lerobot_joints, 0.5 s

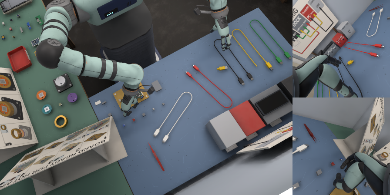R joints 136 47 -123 105 -118 90 -55, 571 -160 40, 14 10 -99, 36 -93 -5, 7, tips 15 25 91, 15 54 91, 6 37 62. L joints 62 101 -34 131 98 -80 80, 492 305 104, -1 0 -100, -100 0 1, 81, tips 13 10 103, 18 -89 104, 3 -90 105. Torso joints 127. Base. Camera 846 -132 1000, -29 5 -95, 46 88 -10
{"right_j1.pos": 135.5, "right_j2.pos": 46.7, "right_j3.pos": -122.7, "right_j4.pos": 105.1, "right_j5.pos": -118.5, "right_j6.pos": 90.1, "right_j7.pos": -55.0, "right_grip.pos": 9, "right_thumb_x.pos": 14.5, "right_thumb_y.pos": 25.4, "right_thumb_z.pos": 90.7, "right_index_x.pos": 14.7, "right_index_y.pos": 53.6, "right_index_z.pos": 91.5, "right_middle_x.pos": 5.5, "right_middle_y.pos": 36.5, "right_middle_z.pos": 62.4, "left_j1.pos": 62.1, "left_j2.pos": 101.2, "left_j3.pos": -33.6, "left_j4.pos": 130.8, "left_j5.pos": 97.9, "left_j6.pos": -79.7, "left_j7.pos": 80.2, "left_grip.pos": 100, "left_thumb_x.pos": 12.7, "left_thumb_y.pos": 10.3, "left_thumb_z.pos": 103.3, "left_index_x.pos": 17.8, "left_index_y.pos": -89.0, "left_index_z.pos": 104.3, "left_middle_x.pos": 3.4, "left_middle_y.pos": -89.5, "left_middle_z.pos": 105.2, "t1.pos": 126.8, "forward.pos": 0.0, "left.pos": 0.0, "turn_left.pos": 0.0}

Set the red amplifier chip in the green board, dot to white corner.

{"right_j1.pos": 134.5, "right_j2.pos": 62.9, "right_j3.pos": -125.9, "right_j4.pos": 112.6, "right_j5.pos": -128.0, "right_j6.pos": 57.2, "right_j7.pos": -82.9, "right_grip.pos": 8, "right_thumb_x.pos": 14.6, "right_thumb_y.pos": 25.7, "right_thumb_z.pos": 90.2, "right_index_x.pos": 14.5, "right_index_y.pos": 53.8, "right_index_z.pos": 91.5, "right_middle_x.pos": 5.5, "right_middle_y.pos": 36.5, "right_middle_z.pos": 61.8, "left_j1.pos": 62.1, "left_j2.pos": 101.1, "left_j3.pos": -33.7, "left_j4.pos": 130.7, "left_j5.pos": 97.8, "left_j6.pos": -79.8, "left_j7.pos": 80.2, "left_grip.pos": 100, "left_thumb_x.pos": 12.7, "left_thumb_y.pos": 10.3, "left_thumb_z.pos": 103.3, "left_index_x.pos": 17.8, "left_index_y.pos": -89.0, "left_index_z.pos": 104.3, "left_middle_x.pos": 3.4, "left_middle_y.pos": -89.5, "left_middle_z.pos": 105.2, "t1.pos": 127.0, "forward.pos": 0.1, "left.pos": -0.1, "turn_left.pos": 0.0}
